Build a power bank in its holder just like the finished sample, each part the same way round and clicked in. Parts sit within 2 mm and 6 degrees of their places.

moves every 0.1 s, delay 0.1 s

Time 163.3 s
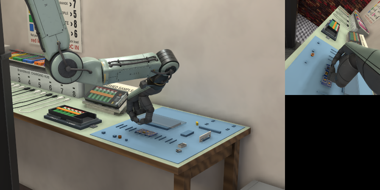C516 R493635641505600496432506573001t522541629i524570631m508554576r487552568e437570591

R500501500501500500500
hold
hold
R500506501t501515492i503486492m500500501
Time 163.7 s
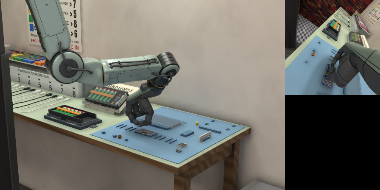C516 R493636641504600497431505572001t522541629i524570631m508554576r487552568e437569591

R501512501t502520489i504481489
R501511500i504481488
R501507500t502521488i504480487m500500499
R500505500
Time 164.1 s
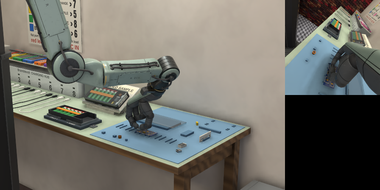C516 R493640642504600497431505572001t523542629i524570631m508554577r487552568e438569591

R500504500
R500506499
R501510498
R502513497
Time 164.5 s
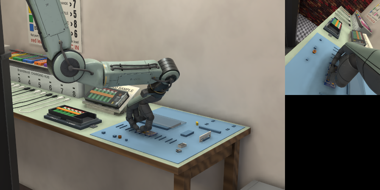C516 R493641642504600497431505572001t522542629i524570631m508554576r487552568e438569591

R502516497
R502515497
hold
R501509499
